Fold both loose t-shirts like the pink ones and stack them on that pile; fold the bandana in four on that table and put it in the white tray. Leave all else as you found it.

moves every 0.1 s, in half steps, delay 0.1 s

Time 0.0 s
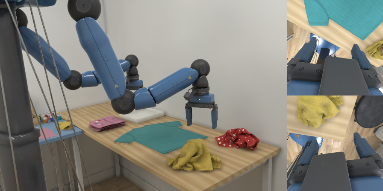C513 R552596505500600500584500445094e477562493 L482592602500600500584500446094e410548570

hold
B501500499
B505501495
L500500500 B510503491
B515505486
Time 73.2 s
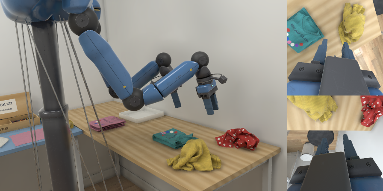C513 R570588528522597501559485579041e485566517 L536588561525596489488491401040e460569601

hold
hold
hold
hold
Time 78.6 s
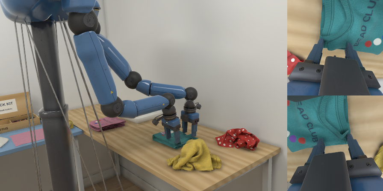C513 R530640582509598517558509419061e461573525 L554640600495600507442491581058e481559609

hold
hold
R501510502 L500512500
R501532502 L499532498
R501536502 L497536499
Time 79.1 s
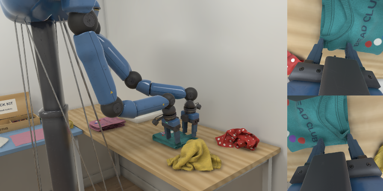C513 R530640582509598517558509419061e461573525 L554640600495600507442491581058e482558609

R501520502500500500497 L498522501
R501504502500500500509 L500504500
hold
L498502501
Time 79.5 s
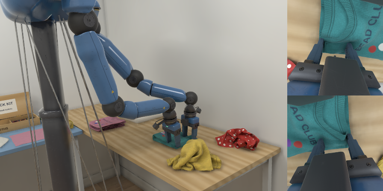C513 R530645583509598517558509419060e462573526 L554646600495600507442491581058e484557609

R500504500
R500504500 L500504500
R500502500
R500504500 L500504500
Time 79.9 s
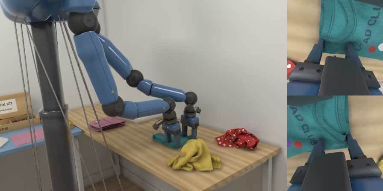C513 R530646583509598517558509419060e462573526 L554646600495600507442491581058e484557609

hold
hold
R500504500
L498506501
hold
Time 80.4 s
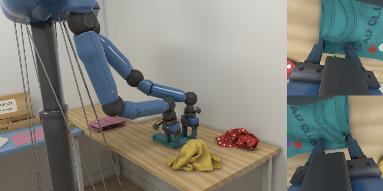C513 R530646583509598517558509419060e462573526 L554646600495600507442491581058e484556609

hold
R500504500500500500490 L498504501500500500492
R499504503500500500490 L499506503
R498504504500500500490 L498506504501500502490
R498506504 L496504505
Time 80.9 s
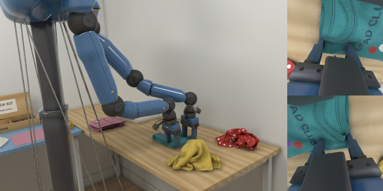C513 R530646583510598517558508419060e462573526 L554646600495600507442492581056e484557609

R496506505 L494506506500500500490
R496504505501500502490 L495506508
R496504505501500502490 L495504508500500500490
R496504505500500500490 L494506506503500501490
